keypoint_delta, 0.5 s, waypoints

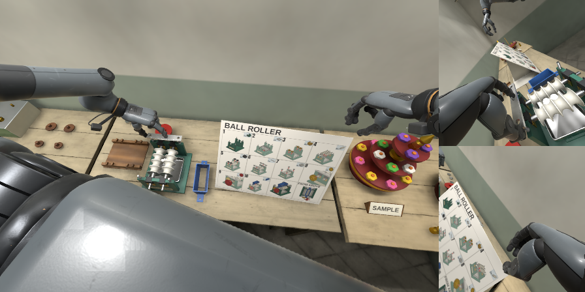R 374 398 291, 1 100 0, -29 0 96, 21, tips 17 28 123, 25 66 125, 6 65 125, -13 40 67. L -246 578 385, 15 99 -2, -99 15 -1, 44, tips 16 -6 125, 27 -88 126, 6 -45 63, -14 -43 57. Base. Head 22 60. Camera 1546, 0 87 50, 100 0 0

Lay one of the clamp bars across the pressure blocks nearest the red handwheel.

R500500500501500495499500504t500500500i500500500m500500500r500500500 L497506500517499503487502503t503487499i499513498m500500500r500500501 B500500500
